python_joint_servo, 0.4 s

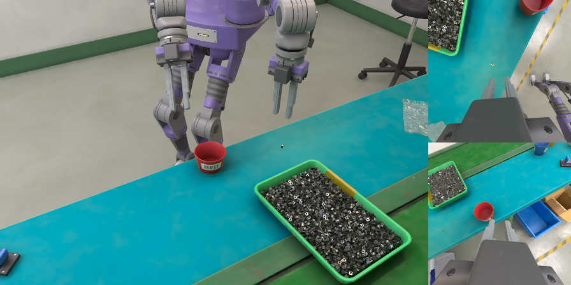R joints -41 50 107 -5 44 15, 579 359 875, 49 43 -76, 49 -86 -16, 22. L joints 39 37 114 5 84 -40, 426 555 841, 0 0 -100, 0 -100 0, 22. Torso joints 285. Camera 1203 844 1393, -66 -41 -63, -53 85 0
right.servo_j([-0.713, 0.866, 1.875, -0.092, 0.761, 0.258])
right.gripper.move(0.022)
left.servo_j([0.685, 0.651, 1.984, 0.088, 1.468, -0.691])
left.gripper.move(0.022)
torso.move(0.285)

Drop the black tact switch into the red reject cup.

right.servo_j([-0.727, 1.038, 1.912, -0.040, 0.626, 0.149])
left.servo_j([0.685, 0.792, 2.024, 0.087, 1.464, -0.690])
